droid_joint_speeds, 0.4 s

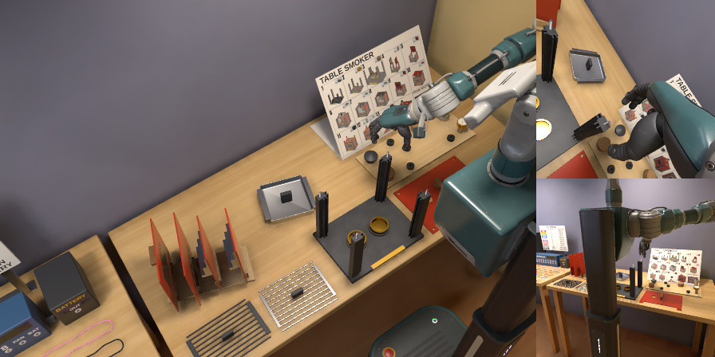R joints 105 49 -110 138 55 -59 69, 413 -36 276, 0 1 -100, 86 51 0, 70, tips 15 4 125, 24 89 126, 6 90 125, -10 40 66, -22 39 59. Torso joints 789. Base. Camera -282 690 1477, 53 -26 -81, -54 -84 -9

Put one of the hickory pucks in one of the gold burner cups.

[-0.03, 0.24, 0.02, -0.08, -0.06, -0.29, 0.34, 0.27, 0.000, 0.000, 0.000, 0.000, 0.000, 0.000, 0.000, 0.000, 0.000, 0.000, 0.000, 0.000, 0.000, 0.000, 0.000, 0.000, 0.000, 0.000, 0.000]
